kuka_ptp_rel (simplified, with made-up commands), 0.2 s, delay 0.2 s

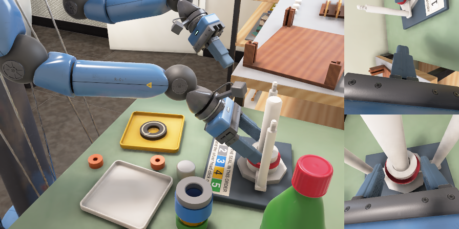R joints -16 11 76 -19 -36 -156, 661 -98 929, 79 2 -61, 3 -100 0, 69. L joints -1 -5 109 31 -57 53, 556 108 1020, 69 -45 -56, -48 30 -83, 0. Torso joints 806. Base. Camera 644 -693 1418, -23 78 -58, 96 28 -1

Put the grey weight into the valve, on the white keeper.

R: PTP_REL {A1 1.82, A2 -3.81, A3 8.01, A4 -0.64, A5 -4.91, A6 0.66}
R: GRIP(80.2)
L: PTP_REL {A1 0.02, A2 0.24, A3 -0.35, A4 0.03, A5 0.01, A6 -0.03}
